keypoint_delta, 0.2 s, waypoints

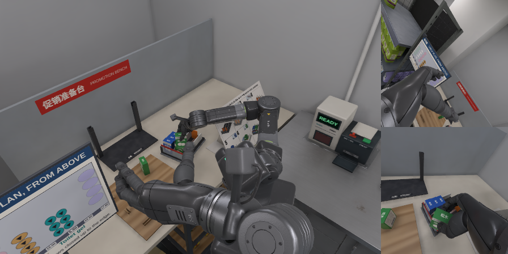R -103 919 1009, -35 94 -4, -9 1 100, 26, tips 15 27 124, 24 67 125, 6 68 125, -10 43 56, -22 42 50. L -76 331 310, -27 18 94, 95 -10 29, 96, tips 15 12 123, 21 -106 124, 4 -106 125, -13 -107 122, -28 -104 102. Base. Camera 1999, -4 65 76, 100 6 0

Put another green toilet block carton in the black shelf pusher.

R510488528492501542514501512t501511497i499493498m500495498r500500500l501498502 L500500500500500499500500499t500500500m500500500 B500499500
